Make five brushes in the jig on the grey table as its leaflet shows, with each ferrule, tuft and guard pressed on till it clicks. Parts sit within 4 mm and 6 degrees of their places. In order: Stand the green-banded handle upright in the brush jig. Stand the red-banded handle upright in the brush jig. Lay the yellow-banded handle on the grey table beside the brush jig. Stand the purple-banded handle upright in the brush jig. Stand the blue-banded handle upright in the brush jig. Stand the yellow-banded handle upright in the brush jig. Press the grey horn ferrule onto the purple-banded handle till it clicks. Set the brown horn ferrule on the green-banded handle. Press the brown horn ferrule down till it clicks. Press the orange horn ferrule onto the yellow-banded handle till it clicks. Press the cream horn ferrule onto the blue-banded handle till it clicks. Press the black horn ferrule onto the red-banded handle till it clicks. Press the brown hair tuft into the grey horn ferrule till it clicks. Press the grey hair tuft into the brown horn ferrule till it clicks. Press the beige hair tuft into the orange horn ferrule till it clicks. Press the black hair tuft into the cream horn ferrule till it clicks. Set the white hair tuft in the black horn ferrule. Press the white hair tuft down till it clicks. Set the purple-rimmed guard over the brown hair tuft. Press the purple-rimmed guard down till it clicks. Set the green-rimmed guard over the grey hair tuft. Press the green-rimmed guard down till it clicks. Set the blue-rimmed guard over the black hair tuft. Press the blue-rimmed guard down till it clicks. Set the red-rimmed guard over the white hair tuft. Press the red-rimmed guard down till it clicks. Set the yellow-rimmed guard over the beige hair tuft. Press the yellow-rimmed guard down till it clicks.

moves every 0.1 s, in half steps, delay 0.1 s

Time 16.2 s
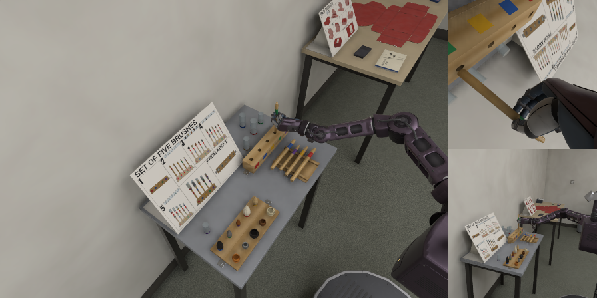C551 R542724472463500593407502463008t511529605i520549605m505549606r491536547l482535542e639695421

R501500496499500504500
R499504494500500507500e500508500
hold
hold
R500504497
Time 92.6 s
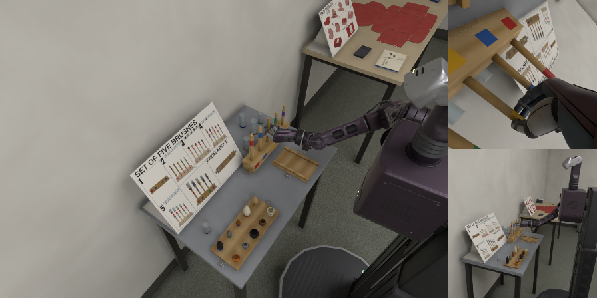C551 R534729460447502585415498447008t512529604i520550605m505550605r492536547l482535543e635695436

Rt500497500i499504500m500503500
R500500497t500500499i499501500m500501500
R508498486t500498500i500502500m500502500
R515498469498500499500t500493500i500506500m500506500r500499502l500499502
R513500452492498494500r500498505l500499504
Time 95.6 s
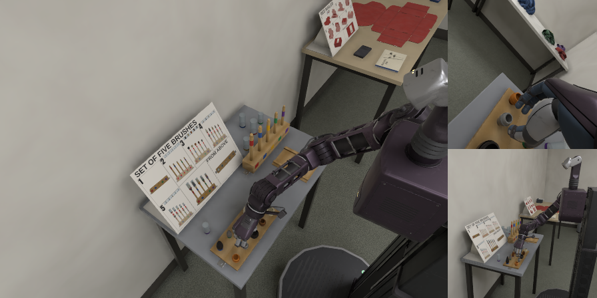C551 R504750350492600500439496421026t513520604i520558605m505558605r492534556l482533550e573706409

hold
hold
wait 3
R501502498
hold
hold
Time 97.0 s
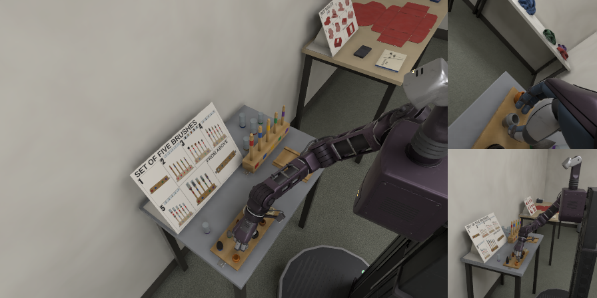C551 R504754349493600500439496421026t513520604i520558605m505558605r492534556l482533550e573707407

hold
hold
Rt500505500i500495500m500495500
hold
R500502497i500495500
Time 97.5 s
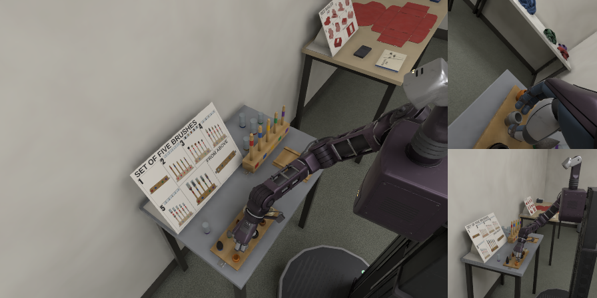C551 R504755350493600500439496421020t513523604i520555605m505555605r492534556l482533550e574707407

Rt500504500i500495500m500495500
Rt500504500i500495500m500495500
Rt500499500i500495500
Rt500504499i499498499m500499499
Rt501513496i499496498m500496497r500500498l500500498
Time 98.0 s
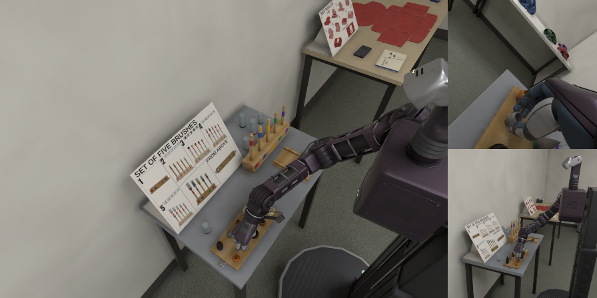C551 R504755349493600500439496421015t513523605i520550606m505550606r492534556l482533550e574707407

Rt502522492i498493497m500493496
Rt502522492i498491497m500491496r500500497l501500498
R501496498t502516494i499492497l501501498
R501486498t501512497i499493498m500491496r500500498
R502472504500502500500r500500498l500500498
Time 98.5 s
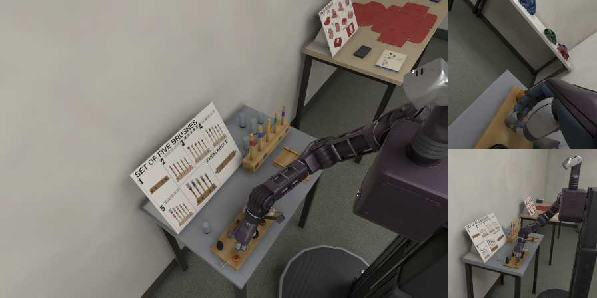C551 R504755349493600500439496421012t513527604i520550605m505552606r492534552l483533547e574707407

R506460519500506500500r500500498l500500498
R514454538500508500500t502513496r500500498
R525450563500512500500
R532452584500516500500t502514495r500500498l500500498
R536454599500518500500t503516494i498493497m499490495r500500498
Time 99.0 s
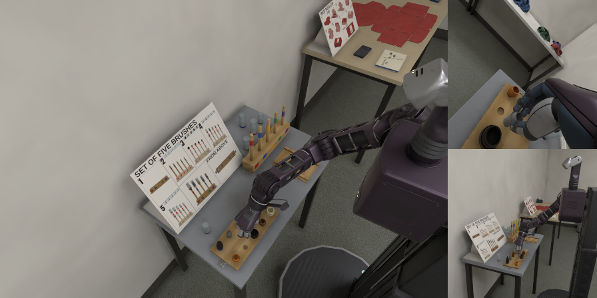C551 R507745359492600501433495426012t512527604i520550605m505552605r492534550l482533545e577706414

R537458602500518500500t503518493i498492497m499489495l500501498
R538462603500518500500t503519493i498491497m499488495r499501499
R538464603500518497500t502518493
R538466603500518497500m500488494l500501500
R537466605500516500500
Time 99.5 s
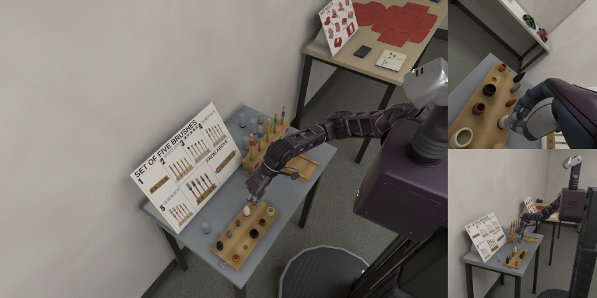C551 R518734388493600501421495438011t514528604i520550605m504552606r491535548l482535543e595698435

R539468606500516500500i498490496r500501499
R539468606501518498500
R536468606501518498500t501515495i499492497m501490495r500501499
R536470606500518500500t500512496i499494498m501491496r500501499
R536470606500518500500
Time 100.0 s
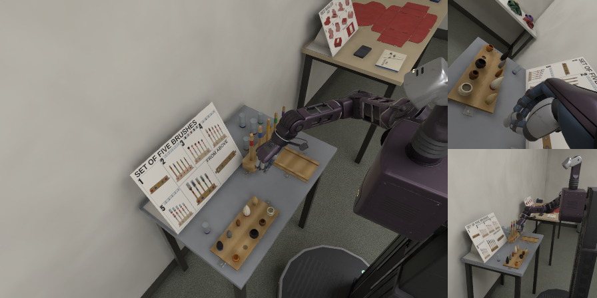C551 R527726415493600502413495451012t513527604i520550605m505552606r491536547l482535543e612687446

R537470607500518500500
R537472605500518500500
R537472607501518498500
R536472606501518498500
R536472606503518500500
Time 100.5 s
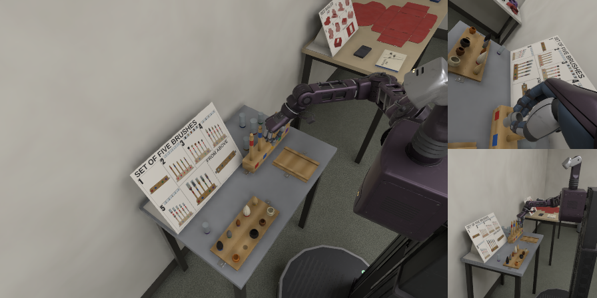C551 R537718442494600503406495465012t512526604i520550605m506552606r491536547l482535543e626675451

R537474607502518501500
R537476607500518500500
R536478609500518500500
R535480608501518498500
R532484601501516498500t503515495m499490495
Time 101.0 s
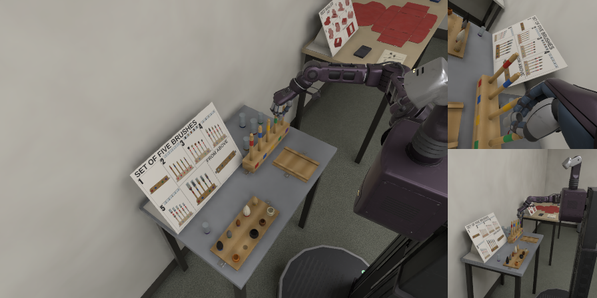C551 R545713467494600504402495478012t512526604i520550605m506552606r491536547l482535543e632668452

R528490586500514500500t503517494i499493497m499489494
R521500563502510501500t503519493i498492497m499488494
R515508541503506500500
R506508519t502513496i499495498m499491495
hold
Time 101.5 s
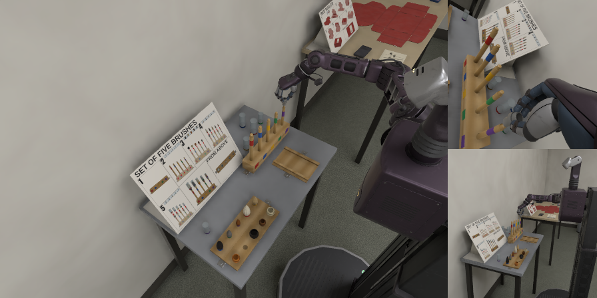C551 R551713485494600505401495487012t513527604i520550605m505552605r491536547l482535543e631667452

hold
Rt501513496i499495499m500492496
hold
hold
hold
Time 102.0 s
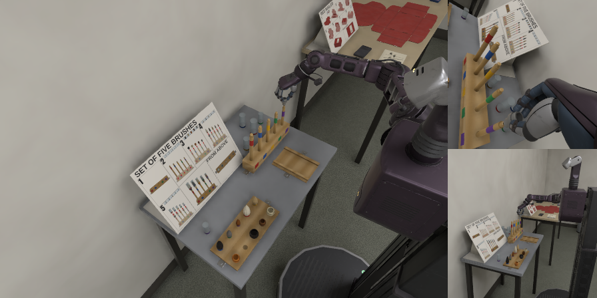C551 R551713485495600505401495487012t514527604i520550605m504551605r491536547l482535543e631667452

R500498497
Rt499513496
hold
R500498497
hold
hold
